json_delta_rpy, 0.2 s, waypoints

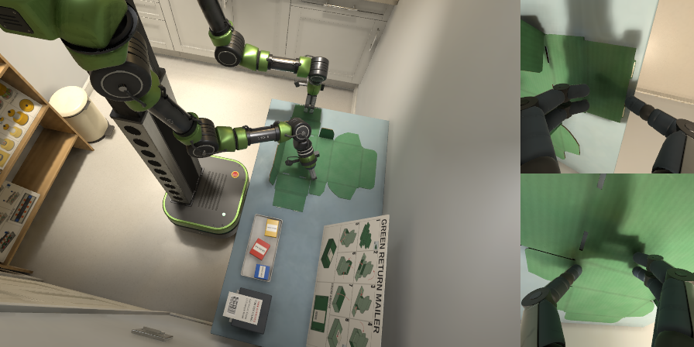R 558 -43 921, 20 15 -97, -48 88 4, 72, tips 0 -45 145, 12 44 146, -12 44 147. L 507 246 923, 0 -35 -94, 0 94 -35, 44, tips 0 31 129, 12 -30 131, -12 -30 131. Base. Camera 476 -634 2105, -8 40 -91, 97 22 1

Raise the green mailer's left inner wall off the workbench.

{"right": {"position": {"x": -2.0, "y": -0.2, "z": -12.2}, "rotation": {"roll": -0.4, "pitch": 0.1, "yaw": 0.4}, "grip": 0.45, "thumb": {"thumb_x": 0.0, "thumb_y": 5.9, "thumb_z": 0.3}, "index": {"index_x": 0.0, "index_y": -6.1, "index_z": 1.1}, "middle": {"middle_x": 0.0, "middle_y": 0.4, "middle_z": 0.0}}, "left": {"position": {"x": -0.7, "y": 1.4, "z": -14.9}, "rotation": {"roll": -0.4, "pitch": 0.0, "yaw": 0.0}, "grip": 0.36, "thumb": {"thumb_x": 0.0, "thumb_y": 1.3, "thumb_z": 0.1}, "index": {"index_x": 0.0, "index_y": 0.4, "index_z": 0.0}, "middle": {"middle_x": 0.0, "middle_y": 0.4, "middle_z": -0.1}}, "base": {"forward": 0.1, "left": 0.2, "turn_left": 0.0}}
